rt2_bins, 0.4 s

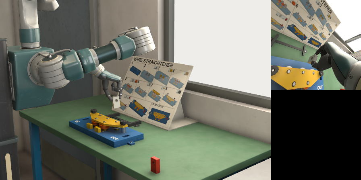R 440 3 153, 7 -13 -99, 95 -30 11, 13, tips 15 28 124, 15 69 125, 6 45 63, -10 43 55, -22 42 51. Base. Camera -572 -1427 602, 60 76 -23, 78 -62 -2

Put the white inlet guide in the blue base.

0 99 195 128 116 130 159 255 128 128 128 128 128 128 128 128 128 128 128 128 128 128 128 128 128 128
